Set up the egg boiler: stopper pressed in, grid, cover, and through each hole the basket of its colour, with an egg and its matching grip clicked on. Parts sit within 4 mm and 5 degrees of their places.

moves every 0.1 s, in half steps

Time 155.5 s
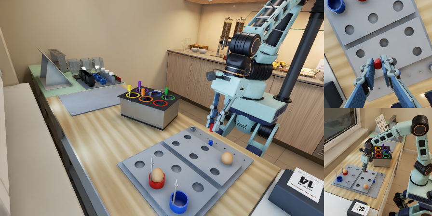C527 R553579379483598490447500585016e621465431

R410496441
R411496442
R412496440
R411496439
R411496439e440564448
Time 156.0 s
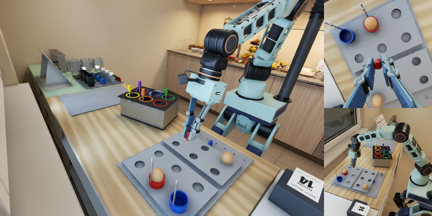C527 R528578363483598490447500585016e605479415

R411496439
R412496440
R419496444
R429496451
R450496464
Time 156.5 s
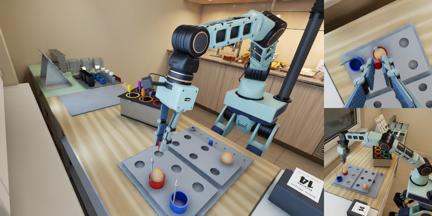C527 R503577346483598490447500585016e585501405

R469496478
R486496489
hold
hold
hold
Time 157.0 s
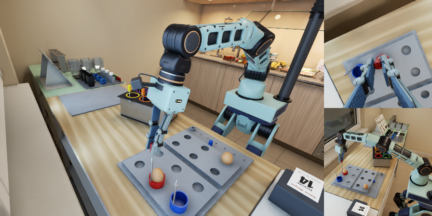C527 R499577343483598489447500585016e580507405

hold
hold
R499498497
hold
hold
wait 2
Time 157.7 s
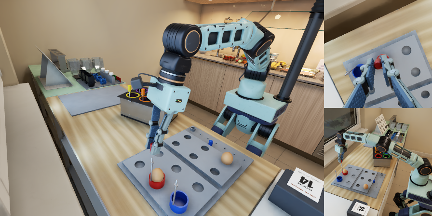C527 R499577343483598489447500585016e580508405

R499508502
R499518502
R500522500
R500522500
R500520500
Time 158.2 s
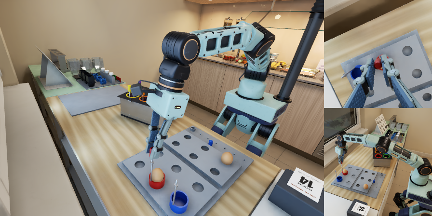C527 R499581343483598489447500585016e580508404

R500516500
R500508500
hold
hold
R498508499
R500516500
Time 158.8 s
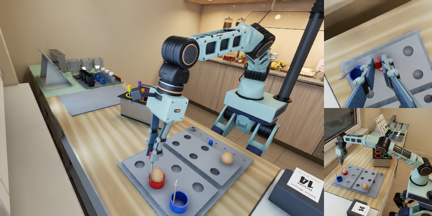C527 R499583343483598489447500585016e580509404

R503526502501500498500
R507528504
R507536507505500496500
R507542507
R507544507
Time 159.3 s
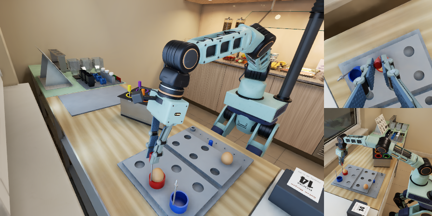C527 R499585343482598488447500585016e581509404

hold
hold
R504534505
R502524504503500495500
R501514503502500497500
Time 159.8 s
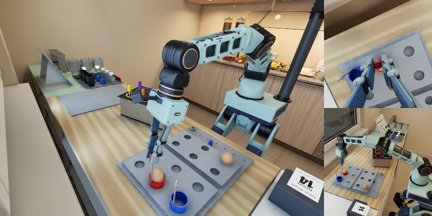C527 R499585343482598488447500585016e581509404

R498504499501500498500
R498500499
R500494500
R500486500
R500478500
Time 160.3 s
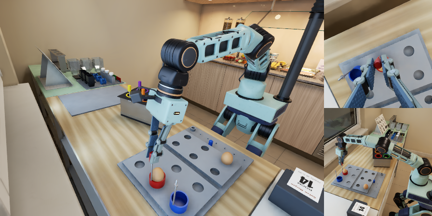C527 R499584343483598489447500585016e580509404

R499476502
R499478502
R500486500
hold
hold
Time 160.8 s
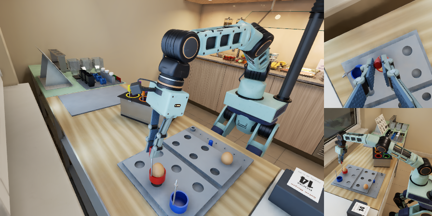C527 R498580343483598489447500585016e580508405

hold
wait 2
R500496507
R500494514
R502488527500498500500
R502482539500496500500
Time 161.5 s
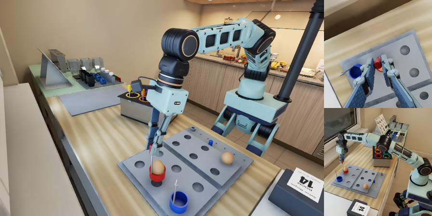C527 R499579346483598489446500584016e581505406

R501476555502494501500e524452518
R501472567502492501500
R501468577500492500500
R501464588501492498500
R502464591501490498500
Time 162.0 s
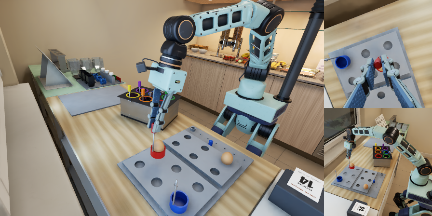C527 R499571365483598487440500580016e587489415

R502464591502490501500
R503464589503492499500
R503462589501492498500
R500464590501490498500
R502464591500490500500
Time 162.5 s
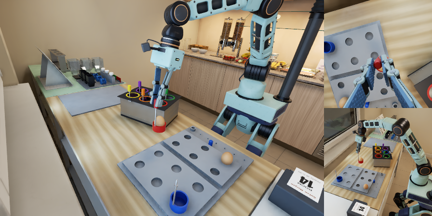C527 R499561390484598485433500574016e591475429

R503464589500490500500
R503462589503492499500
R500464590503492499500
R501464588501490498500e513480536
R503464589500490500500e513482536
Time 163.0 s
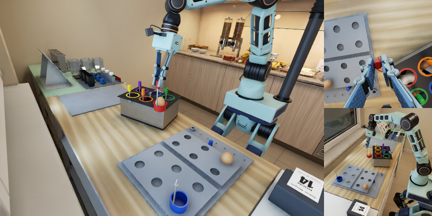C527 R500551414486598484427500568016e595468442

R504464588500490500500
R503470582501492498500
R501478569501494498500
R500494557502494501500
R500512545502496501500
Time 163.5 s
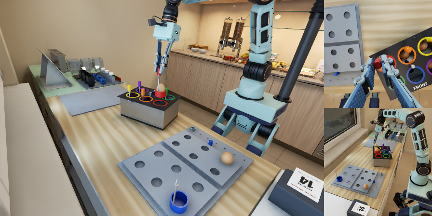C527 R501545435487598483422500562016e597464451

R501528529
R499536516501498498500
R500530507
R499518502
R500508500
